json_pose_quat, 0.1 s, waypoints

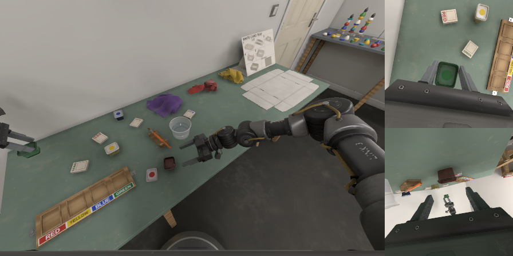R 470 40 80, -16 89 -42, -99 -17 0, 79. L 474 662 156, 25 -34 -91, -81 -59 0, 50. Base. Head 0 48. Camera 129 0 640, 67 0 -74, 0 -100 0
{"right": {"position": [0.470, 0.040, 0.080], "rotation": [0.347, -0.645, 0.542, 0.412], "gripper": 0.079}, "left": {"position": [0.474, 0.662, 0.156], "rotation": [0.098, 0.871, -0.441, 0.193], "gripper": 0.050}, "base": [0.000, 0.000, 0.000], "head": [0.000, 0.839]}

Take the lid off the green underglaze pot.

{"right": {"position": [0.470, 0.039, 0.080], "rotation": [0.344, -0.645, 0.545, 0.410]}, "left": {"position": [0.474, 0.662, 0.163], "rotation": [0.101, 0.869, -0.446, 0.190], "gripper": 0.040}, "head": [-0.009, 0.838]}
